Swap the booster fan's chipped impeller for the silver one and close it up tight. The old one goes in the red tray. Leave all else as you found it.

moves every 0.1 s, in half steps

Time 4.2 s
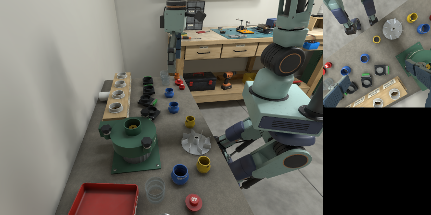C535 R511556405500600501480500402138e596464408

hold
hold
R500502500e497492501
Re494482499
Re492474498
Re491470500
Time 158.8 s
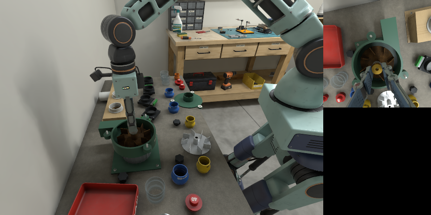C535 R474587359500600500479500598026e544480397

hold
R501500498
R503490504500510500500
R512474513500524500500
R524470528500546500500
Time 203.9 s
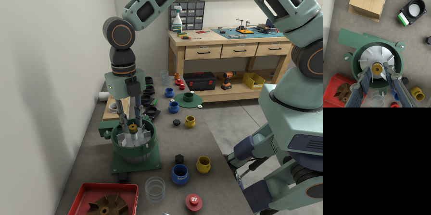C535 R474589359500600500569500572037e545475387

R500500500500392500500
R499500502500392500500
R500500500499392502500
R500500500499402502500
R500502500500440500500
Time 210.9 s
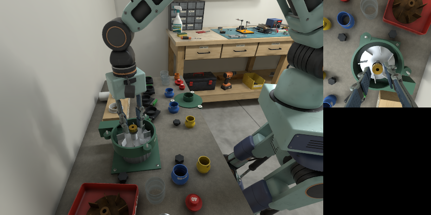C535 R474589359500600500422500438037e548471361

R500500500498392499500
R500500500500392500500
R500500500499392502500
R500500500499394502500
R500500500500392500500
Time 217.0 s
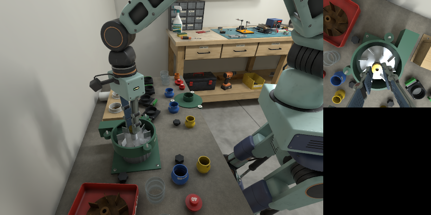C535 R474589359500600500439500579026e548473348

R502500501501608498500
R502500501501600498500
R500500500501562498500
hold
R502500501500504500500
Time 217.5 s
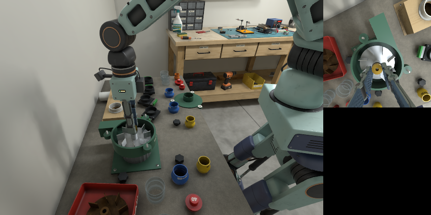C535 R474589359500600500503500600026e548475342

hold
hold
R502500501500498500511
hold
R500500500500500500500
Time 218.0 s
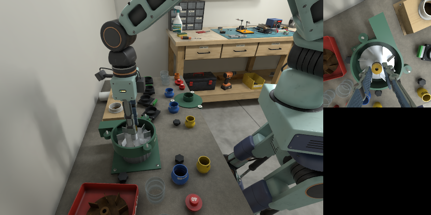C535 R474589359500600500503500600036e549475342

hold
R498500499500492500500
R500500500500454500500
R500500500500414500500
R500500500500396500500
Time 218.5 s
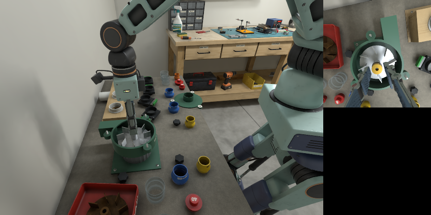C535 R474589359500600500470500595037e548474345

R500498500499392502500
R500500500499392502500
R500500500500394500500
R500500500500394500500
R500500500498392499500
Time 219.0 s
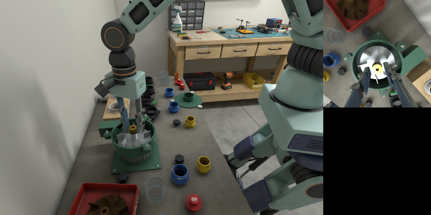C535 R474589359500600500403500525037e548472353

R500500500498392499500
R500500500499394502500
R500500500499394502500
R500498500500392500500
R499500502500392500500
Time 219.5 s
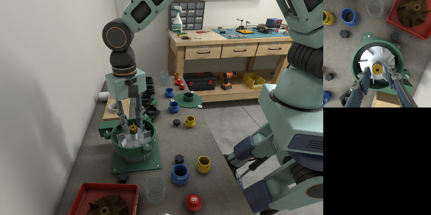C535 R474589359500600500428500430037e547471362

R500500500499392502500
R500500500499392502500
R500500500500392500500
R500500500500394500500
R500500500500394500500
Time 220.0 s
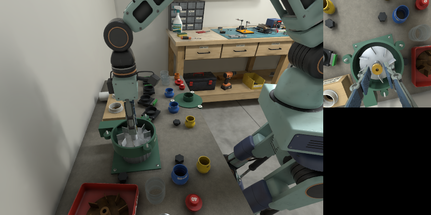C535 R474589359500600500523500403037e547471370

R500500500500394500500
R500500500498392499500
R500500500498392499500
R500500500499392502500
R500500500499392502500
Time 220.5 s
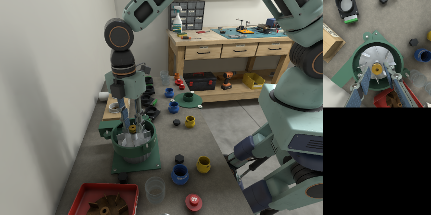C535 R474589359500600500595500469037e546473379

R500500500500392500500
R500502500500392500500
R500502500499394502500
R500500500499392502500
R500500500499394502500
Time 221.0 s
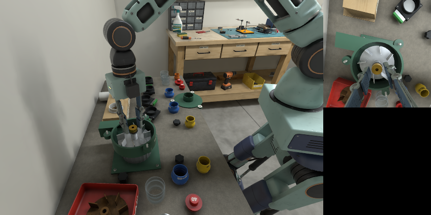C535 R474589359500600500576500565037e545476388

R500500500500392500500
R500500500500392500500
R500500500499392502500
R499500502499400502500e495522538
R499500502500440500500
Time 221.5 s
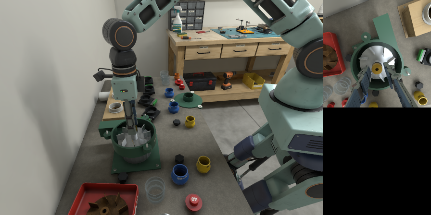C535 R474589359499600500486500599037e544481397

R500500500500480500500
hold
R500500500
R500502500500502500463
R500500500
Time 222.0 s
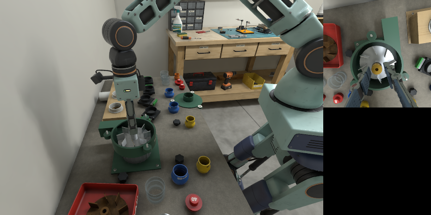C535 R474589359500600500477500597037e543481398

hold
hold
hold
hold
R500500500500506500500
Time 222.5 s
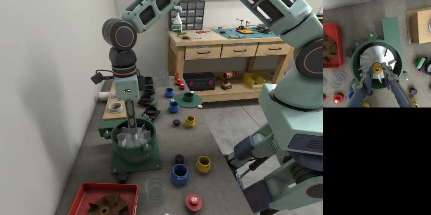C535 R474589359500600500478500597026e543481398

R500500500501544498500
R500500500499586497500
R500500500500604500500
R500500500500606500500
R500500500501610498500
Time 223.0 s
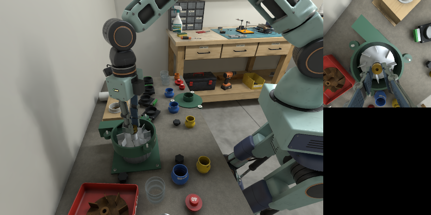C535 R474589359500600500549500587026e544477392

R500500500501608498500
R500500500501608498500
R500500500501608498500
R500500500502608496500
R500500500502608496500
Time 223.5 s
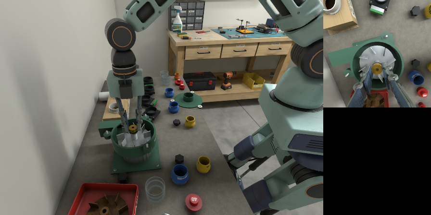C535 R474589359499600499599501513026e546473383

R500500500502608496500
R500500500501608498500
R502500501501606498500
R502500501499608497500
R500500500499608497500
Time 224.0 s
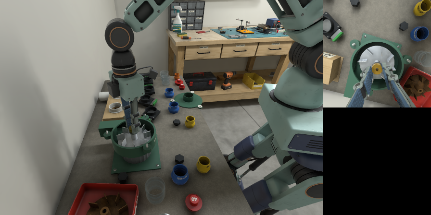C535 R474589359499600500554500416026e547471373

R500500500499606497500
R502500501501608498500
R502500501501608498500
R502500501501606498500
R502500501501606498500
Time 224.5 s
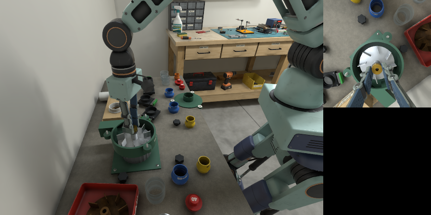C535 R474589359500600500457500410026e547471365

R502500501501606498500
R500500500501608498500
R501500498501608498500
R501500498501608498500
R500500500501606498500
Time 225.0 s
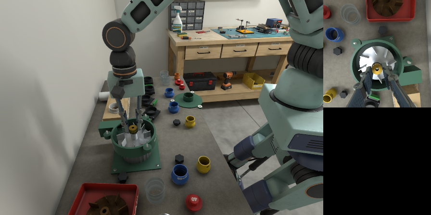C535 R474589359499600499401499489026e548471356

R500500500502608496500
R500500500502608496500
R500500500501608498500
R500500500501608498500
R500500500499608497500
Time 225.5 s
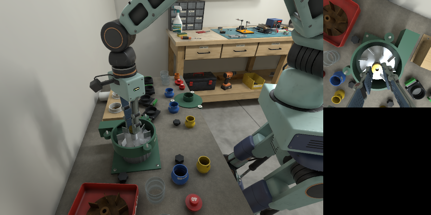C535 R474589359500600500438499579026e548473347

R500500500498610499500
R500500500500604500500
R500500500502564501500
hold
R500500500500504500500
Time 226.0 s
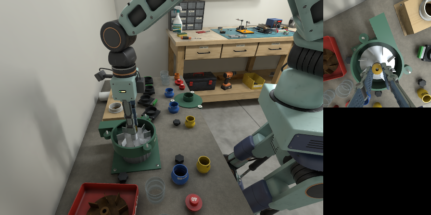C535 R474589359499600500503500600025e548475341

hold
R500500500501502498512
hold
hold
hold
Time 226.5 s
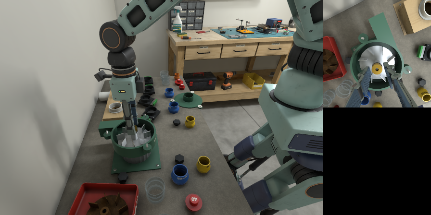C535 R474589359500600500503500600037e548476341

R500500500500494500500
R500500500499458502500
R500500500499420502500
R501500503500402500500
R500500500500400500500
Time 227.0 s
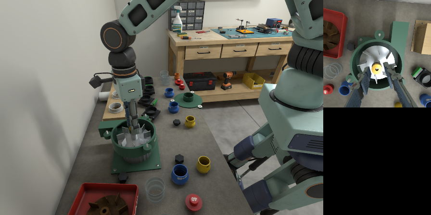C535 R474589359500600500447500585037e548474346

R500500500500400500500
R500500500500402500500
R500500500497402501500
R500498500497400501500
R500498500500400500500
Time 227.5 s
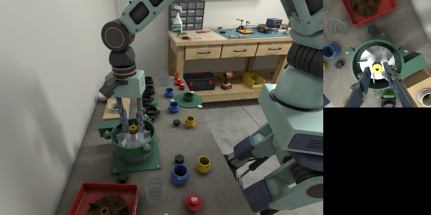C535 R474589359500600500400500506037e548472354

R501500498500402500500
R500502500500402500500
R499500502499408502500
R500500500499442502500
R500500500500480500500
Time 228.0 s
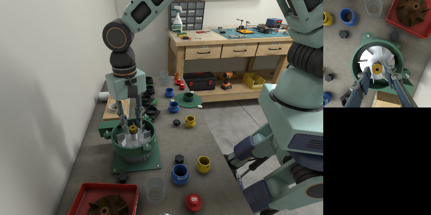C535 R474589359499600500421500438037e547471361

hold
hold
R500500500500502500463
hold
R500500500
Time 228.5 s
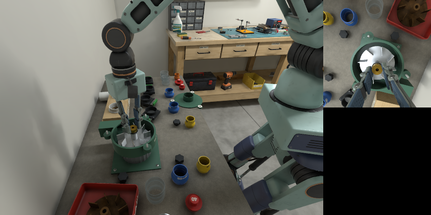C535 R474589359500600500421500438026e547471360

hold
hold
hold
R500500500500508500500
R500500500500546500500
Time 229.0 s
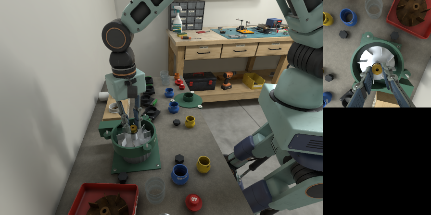C535 R474589359500600500421500439025e547471360

R500500500500590500500
R500500500501610498500
R500500500501614498500e502504474
R502500501500612500500
R502500501500610500500
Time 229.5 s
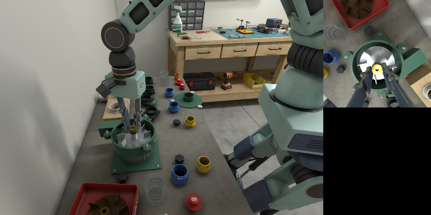C535 R474589359500600500407500537027e548472354

R502500501501612498500
R500500500501614498500
R498500499501612498500
R500500500501604498500
R500500500500566500500
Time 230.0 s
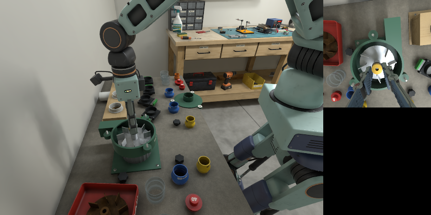C535 R474589359500600500478500598027e548474345

R500500500500526500500
hold
hold
R500500500500502500517
hold
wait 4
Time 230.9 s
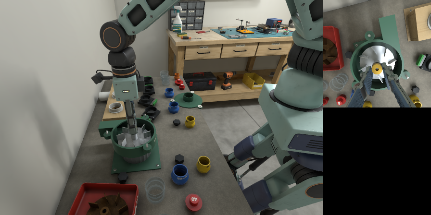C535 R474589359500600500484500599029e548475344

hold
hold
R500496500
R502476501500496500500
R505456507500486500500
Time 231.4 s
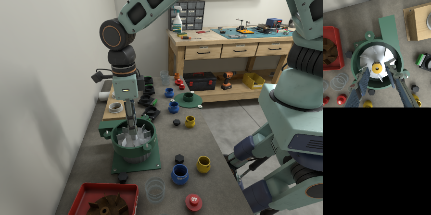C535 R474587359500600500483500599044e549474344

R521454533500460500500
R541466565500434500532
R553484582499424502500
R559496588500422500500
R560504590500422500500
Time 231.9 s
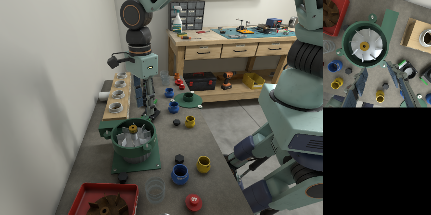C535 R486580376499600500432500573061e557463357

R558504589500422500500
R558504589500422500500
R560504590501422498500
R558504589501424498500
R558504589500422500500
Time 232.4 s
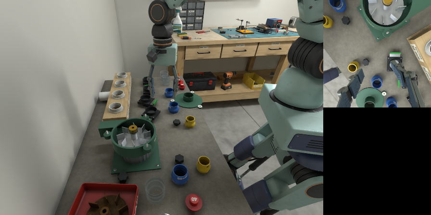C535 R502581401500600500400500508076e565458372

R558504589500422500500
R560502590500422500500
R560504590502422501500
R558504589502422501500
R558508589501422498500
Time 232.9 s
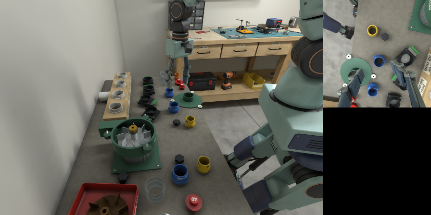C535 R517582423499600500417499445076e572456385

R556516589501422498500
R555530586500422500500
R553544578502422501500
R541562561502422501500
R528574543502428501500
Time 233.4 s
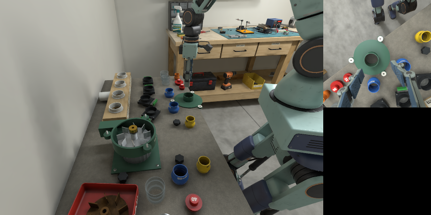C535 R533592447500600499484499401076e573460401

R514570525502452501500
R506554510502478501500
R502528501
R501510498
R500500500500500500500
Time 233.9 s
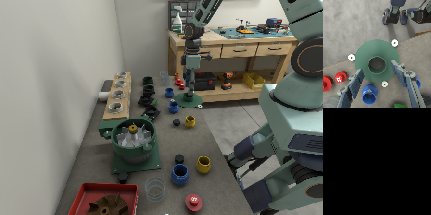C535 R535604450500600500506500400076e570465409

hold
hold
R500524500
R499546502
R499552502
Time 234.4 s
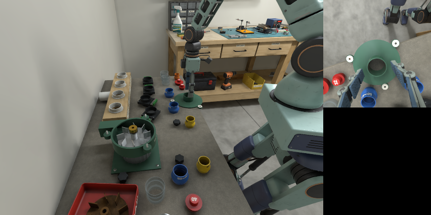C535 R535609450500600500506500400076e568468411

R500544500
R500524500
R500506500
hold
hold
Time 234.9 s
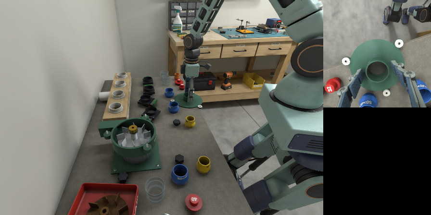C535 R535615450500600500506500400076e566471414

R500500500500500500460
R500500500500500500460
R500500500500500500460
R500500500500500500460
R500500500500500500490
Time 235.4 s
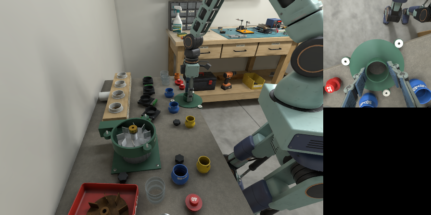C535 R535615450500600500506500400056e566471414

R500500500500500500490
R500498500500500500490
R500480500
R500456500
R498434499
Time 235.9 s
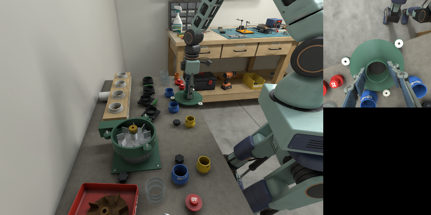C535 R535609450500600500506500400056e567469412

R497420496
R492414489
R487414480
R479422467
R470430454
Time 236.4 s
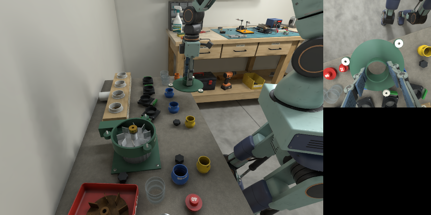C535 R531587444500600500506500400056e576458400

R462446443
R456460436
R453476429
R452486427
R450494426
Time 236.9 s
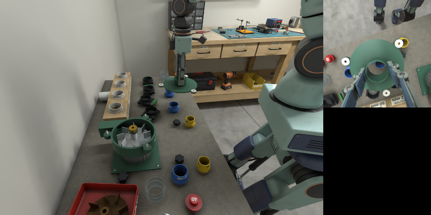C535 R520579428500600500506500400056e577455390

R450498426500500500500
R451500424
R451498424
R453498425
R453498425
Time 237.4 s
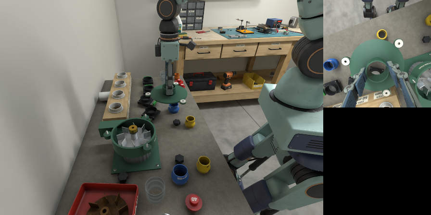C535 R505579405500600500506500400056e571456384

R450498426
R450498426
R451498424
R453500425
R450500426
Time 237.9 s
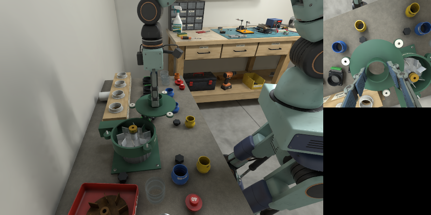C535 R491579385500600500506500400056e564459378

R450498426
R453498425
R453498425
R454502430
R458506437
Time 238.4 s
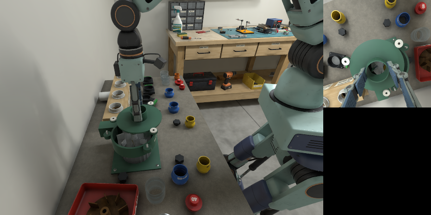C535 R479580367500600500506500400056e554465371

R468514453
R479520470
R491514487
hold
hold
